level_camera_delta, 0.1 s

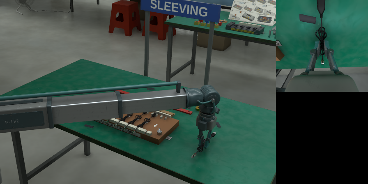R 289 865 1242, 0 100 0, 83 0 -56, 13. Base. Camera 903, 0 45 89, 100 -1 0

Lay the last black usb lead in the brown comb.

R476458515500500500487
